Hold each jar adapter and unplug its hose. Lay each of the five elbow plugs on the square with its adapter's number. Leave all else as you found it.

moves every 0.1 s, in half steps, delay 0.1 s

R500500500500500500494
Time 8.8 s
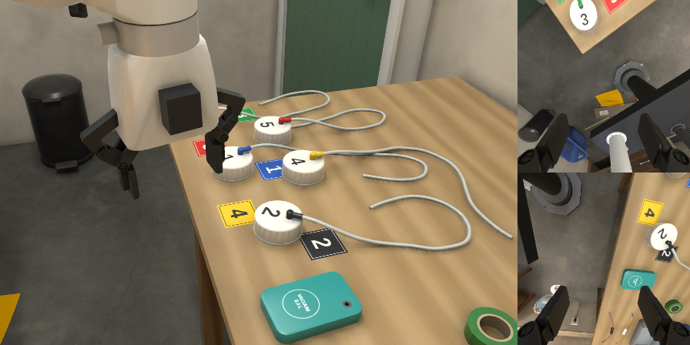C534 R480581363501600504588497548089e382501320 L428568476501600498474499404089e321500487

R504502504500508500500 L508504492498490498500
R510506509500520500492 L519510481494476496500
R515510511500530502500 L528518471492468496500
R515510511500534502494 L534520468490464493500
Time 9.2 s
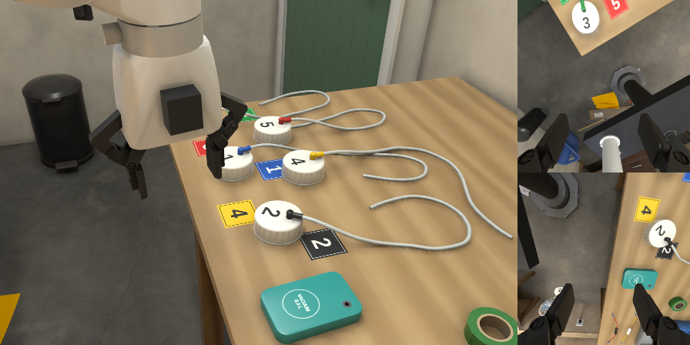C534 R481582365501600504592497540078e382501321 L430569474503600496484497401089e322500487

R517510513500534502500 L536520464490462493500
R517512515500536502495 L536522464490462495500
R519512515500536502500 L540522462488462495500
R519512515500538500494 L540524462488462495500
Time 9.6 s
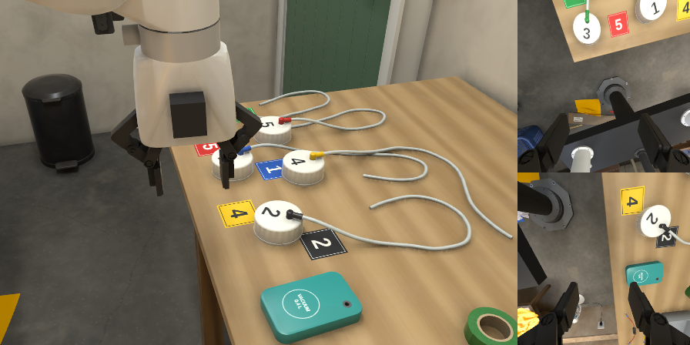C534 R484584367500600504599499516068e386500326 L438574467508599491510490401089e327500485

R519512517500538500500 L542522460486462495500
R519514517500538502494 L542524458486462495500
R521512515500538502500 L542522458486462495500
R521512515500538500495 L542522456486462497500
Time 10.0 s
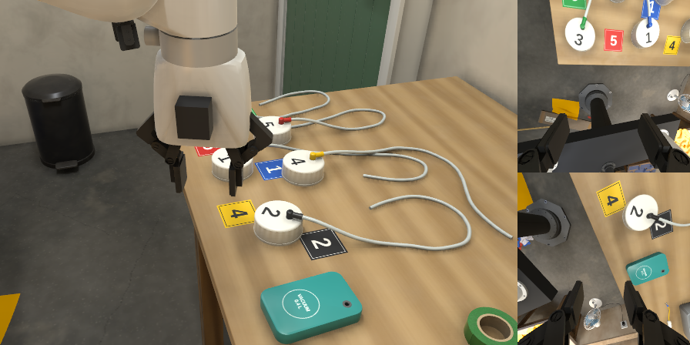C534 R489587371500600503599500485056e392500332 L447579457514598484540480410089e334502481

R521514515500540500500 L544524456486464497500
R523514517500540500494 L544526456484464497500
R521514517498540502500 L544524456484464497500
R521512519500540500495 L544524458484462499500
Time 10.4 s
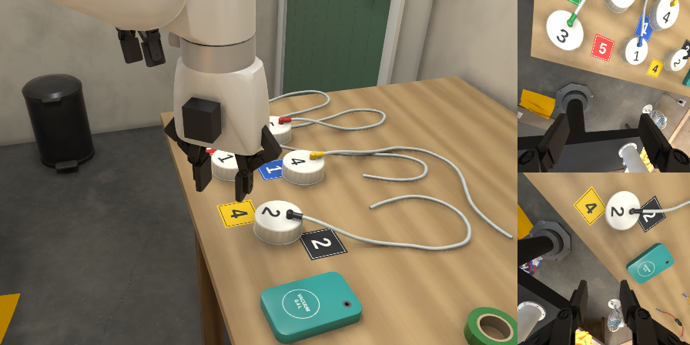C534 R493590374501600502591501458045e396501336 L457584448520596479561471426089e341504478

R521514517500540500500 L544526456484462501500
R521514515500540500494 L544524456482464501500
R523512517500540502500 L544526456482464501500
R521512519500540502495 L544526456482464501500
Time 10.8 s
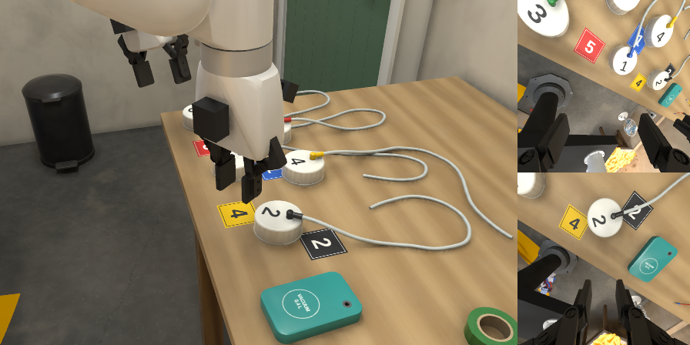C534 R498592378501600502575501434034e401502341 L466589440525593473578464449089e349507474

R523514517500540500500 L544526454480464501500
R521514517500540500497 L544526456480464501500
R521514517500540500500 L546524458480464503500
R521514517498540502500 L546524456480466503500
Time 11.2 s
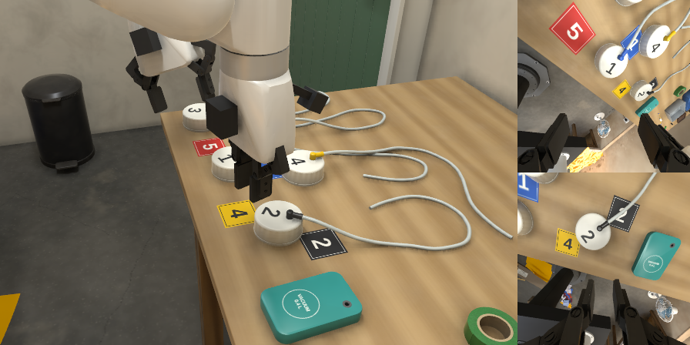C534 R502595382500600502553501415026e406504345 L475594430531590468589461476089e357512469

R523514517498538500500 L544524458480466503500
R523512519500538500500 L544524456478466505500
R519514515500538500500 L542524456478466505500
R521514515500540500500 L544524456478466505500
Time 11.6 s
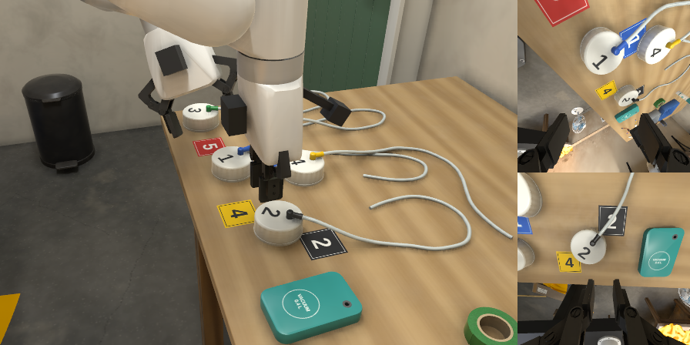C534 R507598385500600501527501404026e410506350 L484599422536586463593463504089e365519465

R519514517500538500500 L542524458478468505500
R521512517500538500500 L542522458476468507500
R519512515500536500500 L540522464476468507500
R519512515500536500500 L540522464476468507500
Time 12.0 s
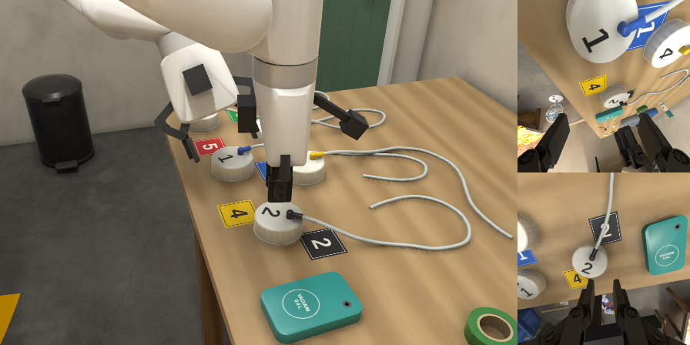C534 R511600388500600501500501400026e414509354 L493604413540581458590471531089e371526461

R517512513498536500500 L536520464478470507500
R517510513498534500500 L534520464476472507500
R515508513500532500500 L532516468476472507500
R515508511500532500500 L531518474476470509500
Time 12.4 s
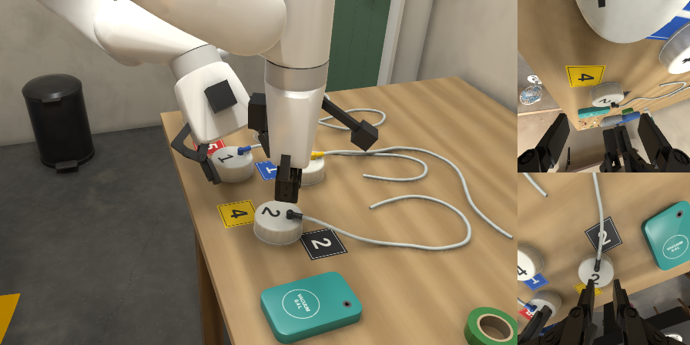C534 R515603391500600500476500403026e417512357 L500608406545576453583484554089e377535458

R512508509500524500500 L527514475476472509500
R511508511500512500500 L523510477474474509500
R508506504 L515508487480480507500
R504502502
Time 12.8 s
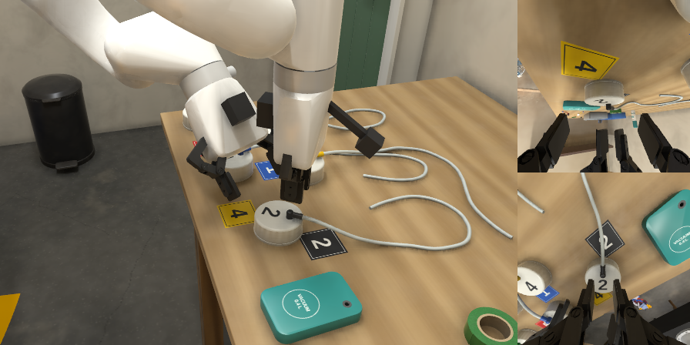C534 R517604393500600500465500406026e419514360 L505611402549571450572499569089e380541457

hold
L500500500
hold
hold
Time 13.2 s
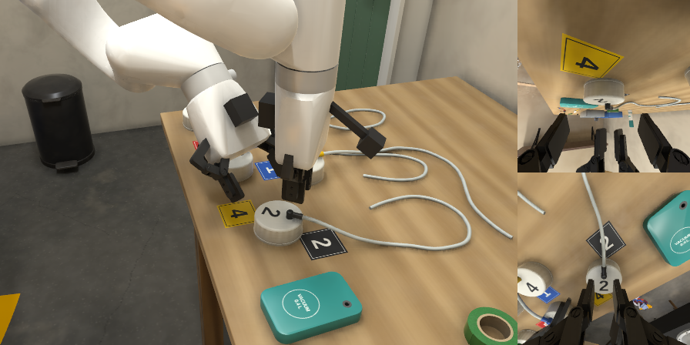C534 R517604393500600500465500406026e419514360 L505611401549571449572500570089e380541457

R500504500500500500496 L502504498
R500520500e501506510 L511518489
R500536500 L519534479
R500544500 L521542475
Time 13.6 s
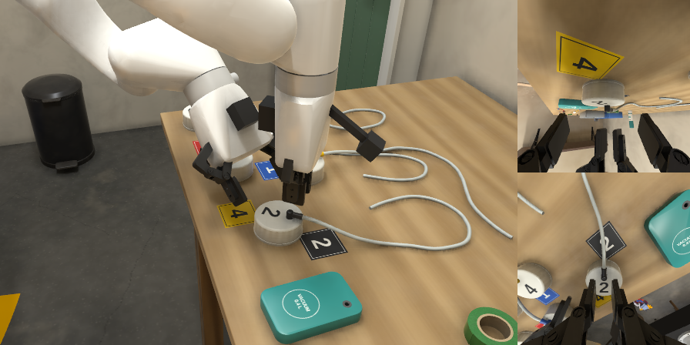C534 R517607393500600500465500406022e420514360 L506613400549571449572500570089e381543456

R500536500 L521534479
R500530498 L517522483
R498524500 L511518489500500500472
R502510500 L504508494
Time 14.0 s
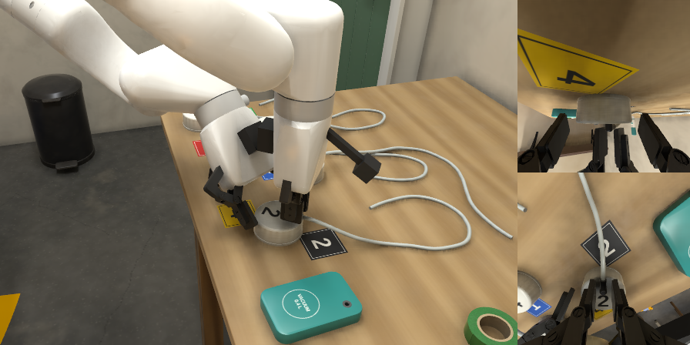C534 R517614393500600500465500406022e421516362 L510620396549571450572500570088e384555453

R500506500
R500504500
L500502500
R498500500500500500478
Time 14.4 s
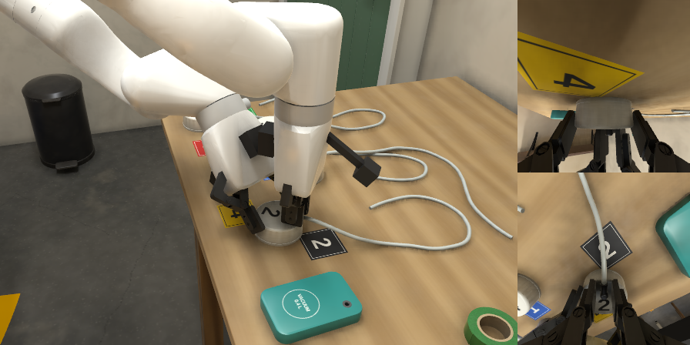C534 R517615393500600500465500406022e422517363 L510620396549571449572500570073e384555453

hold
hold
R502500500
L500506500
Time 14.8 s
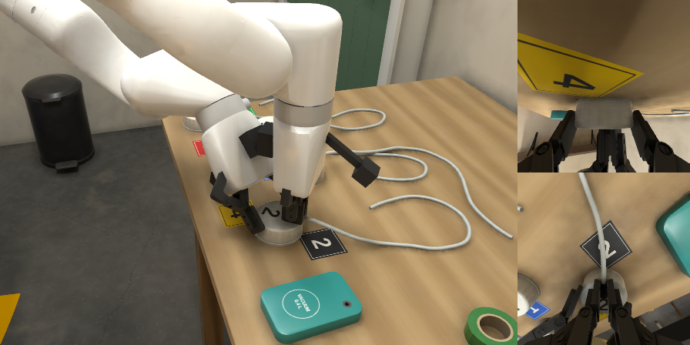C534 R517615393500600500465500406010e422516363 L510620396549571450572500570073e384555453

R502498500 L496514502500500502500
R504494500500500498500 L494520502
R506488502 L494524502
R508482502502500496500 L494526502502500504500
R510474503 L494528502
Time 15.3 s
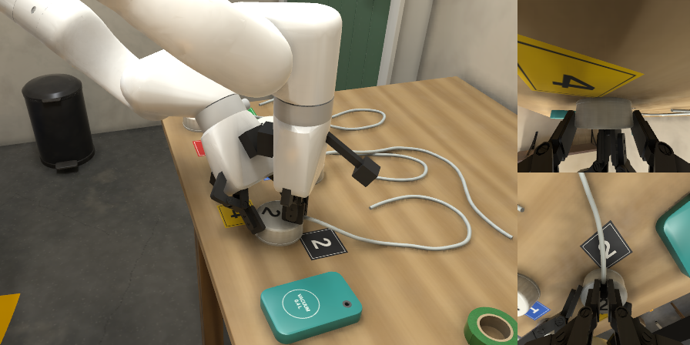C534 R517615393500600500465500406010e421516362 L511620396550570449571500570073e384555454

R506464500 L494524500502500504500
R500460500500500500500 L494516500
R492476498498500504500 L494508498
R490498499 L496508498500500500500
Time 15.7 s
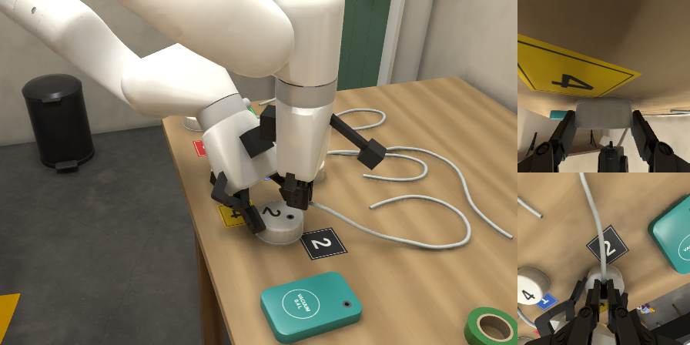C534 R517608393501600501465501406010e420515361 L511620396549571450571500570073e384555453

hold
hold
hold
hold
hold
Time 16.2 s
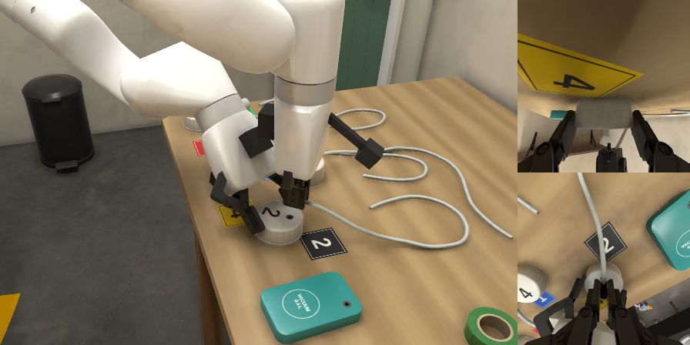C534 R517608393500600500465500406010e420515361 L510620396550571450571500570073e384555453

R518504493 L500504500500500500516
R539508486 L498498500
R549514480 L489478511
R543520482 L481454523
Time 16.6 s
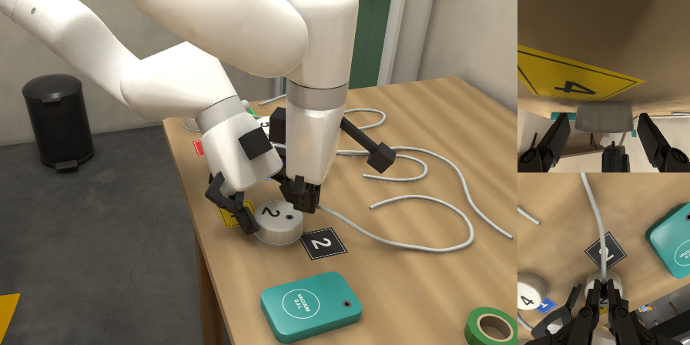C534 R522609391500600500465500406010e422517362 L510621396549571450571500570089e384555453

R537528488 L480448533500498500500e478434509
R533536488 L480468535
R525538489 L486474535502496504500
R516534495 L492472538502492502500
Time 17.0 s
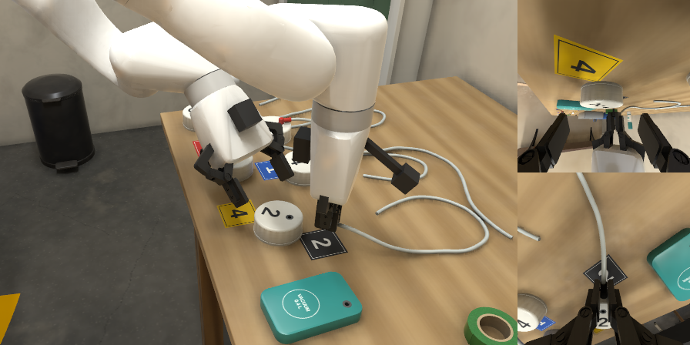C534 R530616388500600500465500406010e431524363 L506611403550571451570500571089e380541456

R508528496 L494478536504490504500
R502520498 L495488528504490504500
L499492518
R500504502
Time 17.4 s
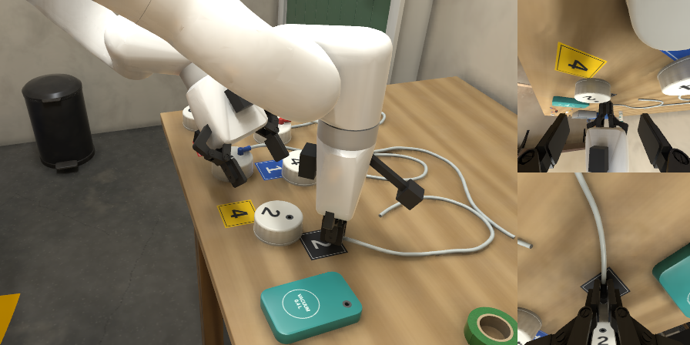C534 R531620387500600500465500406010e432525364 L505607409552573455565500576089e377537456

R500500502
hold
hold
R500500500500500500514
hold
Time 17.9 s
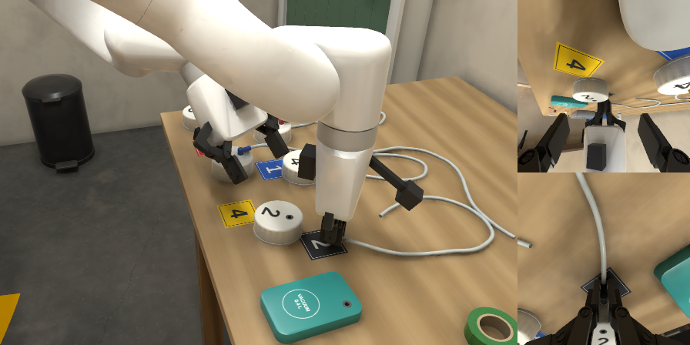C534 R531620387500600500465500406010e432525364 L505607409552573455565500576089e377537456

hold
hold
R500476500500500500503 L502502506500498500500
R500434500 L507502518500496502500
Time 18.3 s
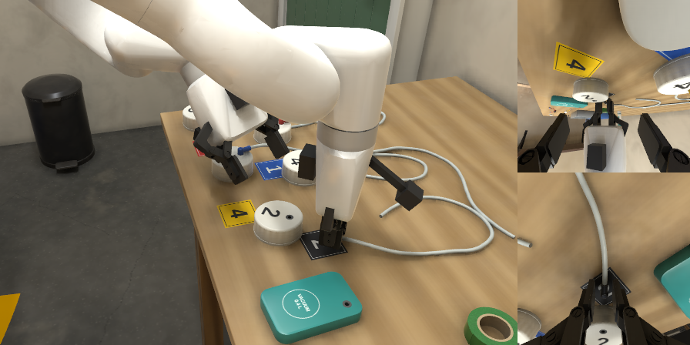C534 R531620387500600500465500406026e432525364 L505607409552573455565500576089e377537456

R503404514502492498500 L510504531502494502500
R500416536506478500500 L516504541502492502500
R495450562510466501500 L518508543502490504500
R498468582512462499500 L521510553502486504500
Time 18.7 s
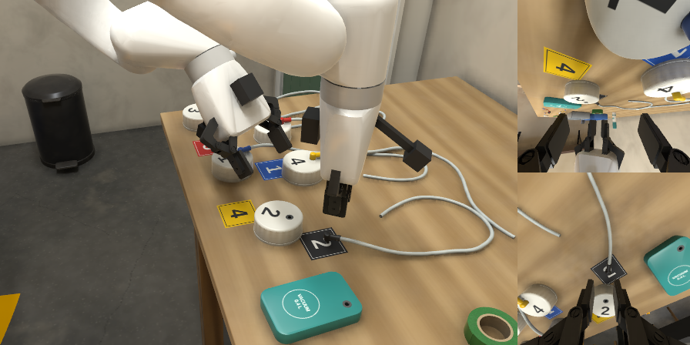C534 R530605392500600503474503403027e430522362 L507608415552574458562501579089e378538458

R499478596512460497500 L521506557502486502500
R497494604510460499500 L521508553502488502500
R497504604510462497500 L521510553504490502500
R499508604512462495500 L521508553502492502500
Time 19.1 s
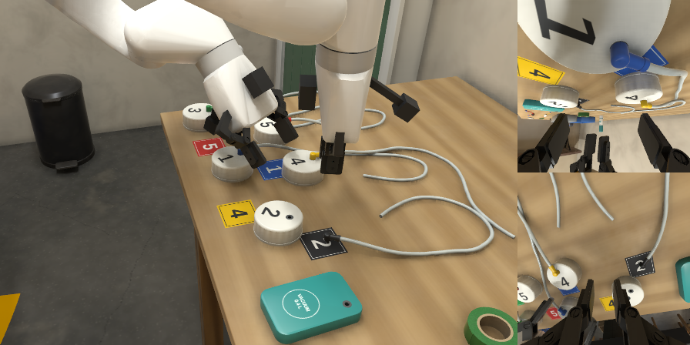C534 R530601412500599511502511401027e432526365 L512610426554576464554501584089e380540459

R495512598512462495500 L518504549502494500500
R497514588512464495500 L518504541
R499510564510472495500 L511508529
R500506530
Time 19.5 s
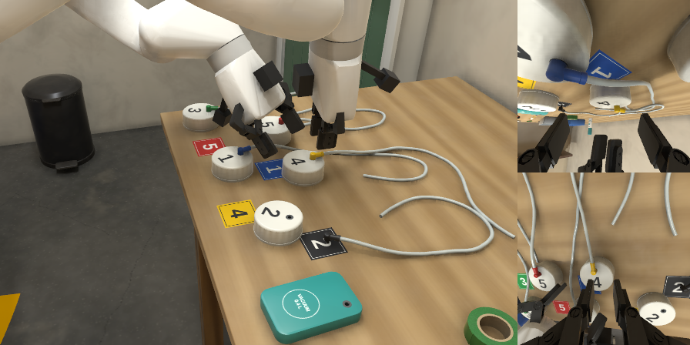C534 R529603431500598519528518406027e436533369 L515611436555577467551500586089e382542462

R502500506502496498500 L500500502
R500498500
hold
hold
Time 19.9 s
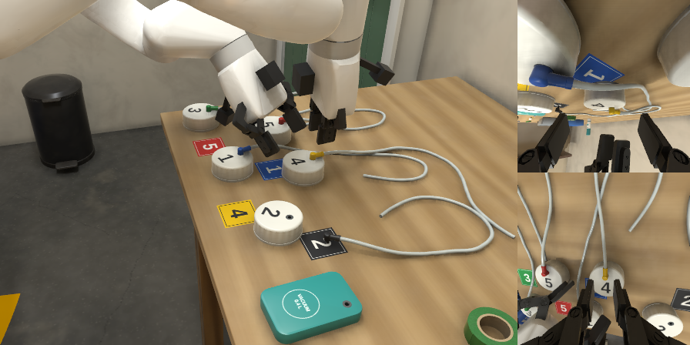C534 R530603433500598520532519407027e436533369 L516612437555577467551500586089e382542462

R500500500
hold
L500500498
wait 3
R500518502500500500495 L512518493
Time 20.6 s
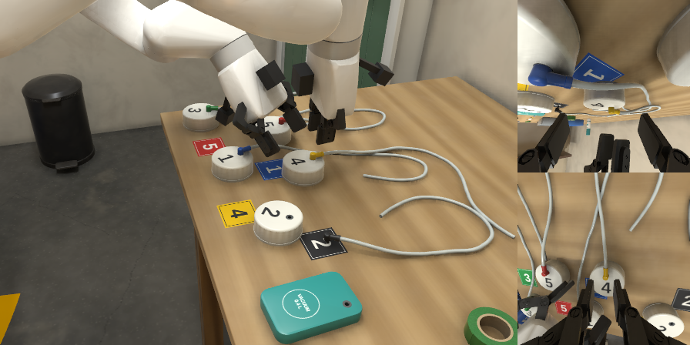C534 R529603433500598520532519407027e436533369 L516612437555577467551500586089e382542462

R500538502500498500494 L525534485
R500550504 L527546481500498502500
R500542504 L527536485
R502524506 L521520489
